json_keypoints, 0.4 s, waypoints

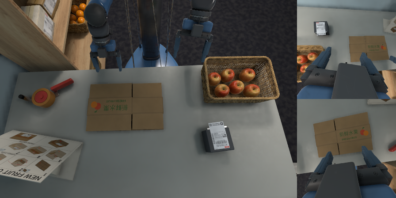R 435 -202 248, 47 0 -88, 0 -100 1, 94. L 462 137 364, 63 -14 -77, -21 -98 1, 94. Base. Camera 789 -11 879, -30 -2 -95, 3 100 -3
{"right": {"points": [379.0, -201.5, 354.6, 434.7, -144.9, 248.1, 435.2, -258.9, 248.8]}, "left": {"points": [387.4, 153.8, 456.5, 450.2, 80.8, 365.0, 474.6, 192.2, 364.0]}, "base": [0.0, 0.0, 0.000]}

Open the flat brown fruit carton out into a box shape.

{"right": {"points": [378.9, -202.6, 354.7, 434.6, -145.9, 248.3, 435.1, -259.9, 248.8]}, "left": {"points": [387.2, 152.6, 457.0, 450.1, 79.8, 365.4, 474.5, 191.2, 364.5]}, "base": [-1.4, -56.9, -0.001]}
